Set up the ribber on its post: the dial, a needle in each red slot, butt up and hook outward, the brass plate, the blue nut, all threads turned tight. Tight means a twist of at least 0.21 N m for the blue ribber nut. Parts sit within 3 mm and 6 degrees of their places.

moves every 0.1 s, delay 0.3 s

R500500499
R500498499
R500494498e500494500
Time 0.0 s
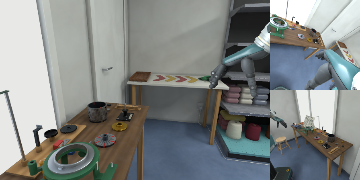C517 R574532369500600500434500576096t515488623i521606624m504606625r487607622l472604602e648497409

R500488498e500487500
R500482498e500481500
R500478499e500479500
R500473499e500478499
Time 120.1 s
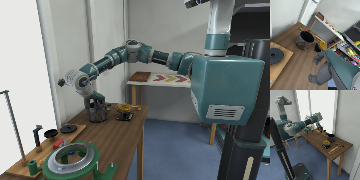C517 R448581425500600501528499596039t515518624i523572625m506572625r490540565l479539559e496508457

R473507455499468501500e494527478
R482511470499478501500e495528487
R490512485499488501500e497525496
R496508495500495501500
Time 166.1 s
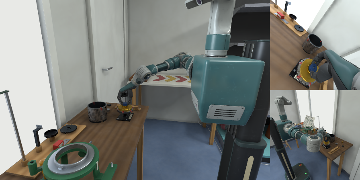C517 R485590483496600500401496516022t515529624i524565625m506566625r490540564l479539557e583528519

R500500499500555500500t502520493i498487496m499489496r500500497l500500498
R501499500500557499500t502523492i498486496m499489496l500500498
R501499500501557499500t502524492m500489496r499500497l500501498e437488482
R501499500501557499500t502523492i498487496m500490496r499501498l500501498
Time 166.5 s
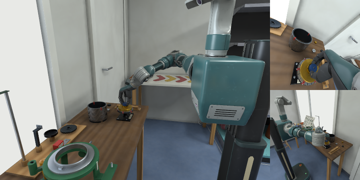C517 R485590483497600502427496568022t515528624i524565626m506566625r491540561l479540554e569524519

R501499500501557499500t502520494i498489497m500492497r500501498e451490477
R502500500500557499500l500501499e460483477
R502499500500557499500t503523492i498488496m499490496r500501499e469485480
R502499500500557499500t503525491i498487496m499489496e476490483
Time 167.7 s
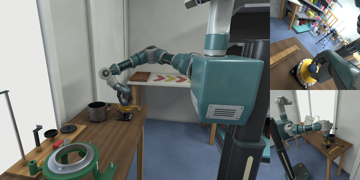C517 R485589484505600500600495495021t512528624i525562625m507566625r490542556l478542551e528516504

R502499497500505501500
Rt514525491
hold
Rt515526491i496489496
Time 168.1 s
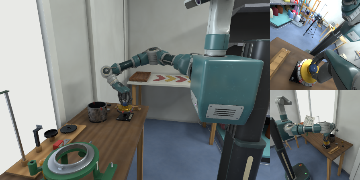C517 R485590484505600499593495463020t509528623i525561625m506566625r490543556l478542551e532519507

hold
hold
R502499498499505501500
R502499498499512501500t515526491
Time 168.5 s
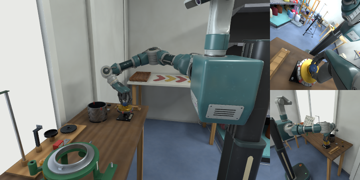C517 R485590484505600499593495463020t510528624i525562625m506565625r490543556l478542551e532519507

R502499498500523501500
R501499498500531500500
R501499498500528500500t516527490i496487495e515501508
R501499497500519501500
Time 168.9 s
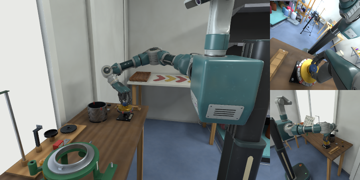C517 R485590484504600498588495453021t511528624i525562625m506565625r490543556l478542551e533519508

R501499497500510501500
hold
R500499497499502501500
hold
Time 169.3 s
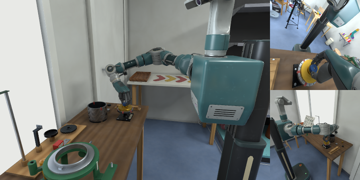C517 R485590484504600497568495427020t511528624i525561625m506566625r490543556l478542551e539519510

hold
R500499497500505501500
R500499497500510501500
R500499497500519501500
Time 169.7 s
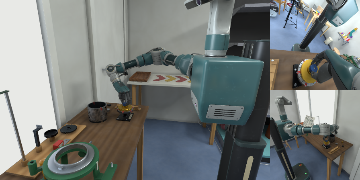C517 R485590484504600497567495426021t511528624i525561625m506566625r490543556l478542551e539519511

R500499497500525501500
R500499497500522501500
R502500499500515501500
R502500499500508502500
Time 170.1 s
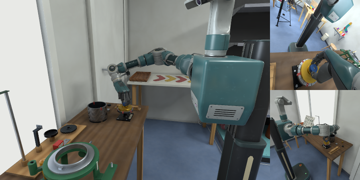C517 R485590484504600496554495416021t511528624i525563625m506565624r490543556l478542551e542520512

hold
R501499499500502501500
hold
hold
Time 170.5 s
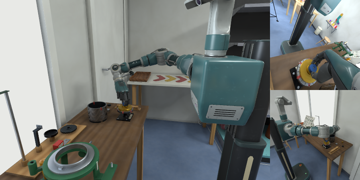C517 R485590484502600496538495408020t509528624i524563625m506564624r490543556l478542551e547521514

R502500499500508501500
R502500499500515500500
R501499499500518500500
R501499499500518500500
R501499499500512501500
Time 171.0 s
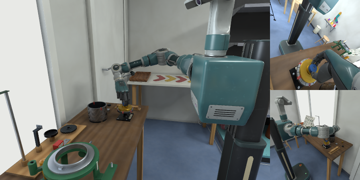C517 R485590484502600495533495406020t508528623i524562625m506564624r490543556l478542551e548521515

hold
hold
hold
hold
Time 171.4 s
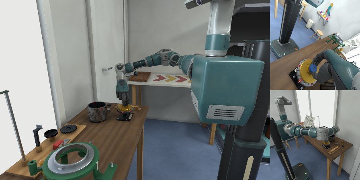C517 R485590484501600495516495401019t505529623i525562625m507565624r490543556l478542551e554522517

R500499500
hold
Ri496486495m499488495
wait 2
Rt512513497i498493498m500494498
Rt500499500i500499500m501500500
Ri500501500m500501500
R501499500501502500500t501498500i500502500m500501500
Rt501498500i499502500m500502500
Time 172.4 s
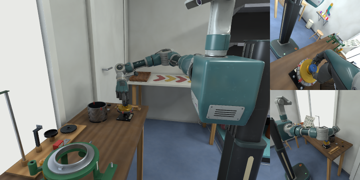C517 R485590484501600495516495401020t505529623i525563625m506565625r490543556l478542551e554522516

R500499499t501497500i499502499m500502499
Rt504492501i500509500m500508500r500498503l500498502
Rt507491501i500513499m500512500r500497504l501498503
Rt507493501i499511499m500508500r500498507l501498506
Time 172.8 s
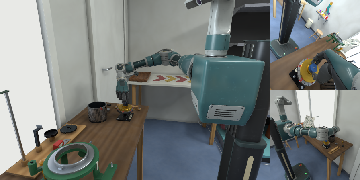C517 R485590484501600495514495401026t505526623i525566626m506569625r490543556l478542551e554522517

Rt505497501i499504500m500501501
Rt503499501i499499501r500500504
Rt502500500m500498500l500500502
Rr500500502l500500502
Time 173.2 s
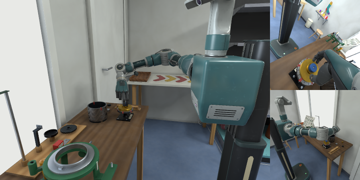C517 R484589484501600496514495401045t512518624i524578625m506579625r490540562l479539556e554522517

Rt501500500r500500502
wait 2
R501494499
R502487499
R503473498e506492501
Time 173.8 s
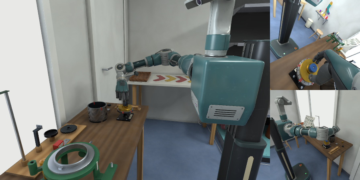C517 R484589484501600496514495401044t515517624i524576626m506576625r490540566l478539559e554522517

R505461497e508488501
R515455495502500501500
R525457494503500501500
R525468494503500500500
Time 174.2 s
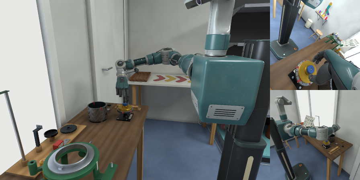C517 R485582484501600495514495401044t515517624i524576626m506576625r490540566l478539559e556520517

R517481495502500500500
R508493496
hold
hold
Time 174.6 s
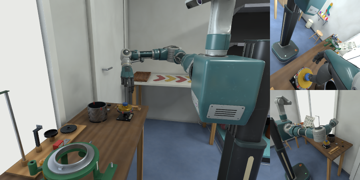C517 R494567482500600499514499401044t515517624i524576626m506576625r490540566l478539559e565518518

R501499499
hold
hold
hold
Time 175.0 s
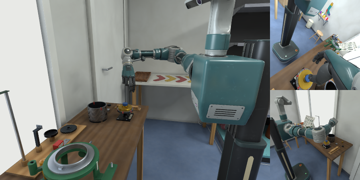C517 R494566481500600499514499401044t515517624i524576626m506576625r490540566l478539559e567518519

hold
hold
hold
hold
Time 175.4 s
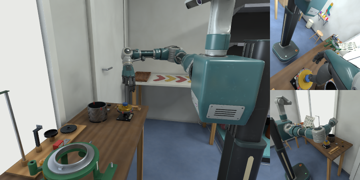C517 R494566482500600499514499401044t515517624i524576626m506576625r490540566l478539559e567518519

hold
hold
hold
hold
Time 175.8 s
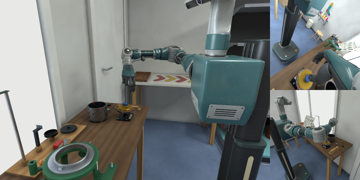C517 R494566482500600499514499401044t515517624i524576626m506576625r490540566l478539559e567518519

done
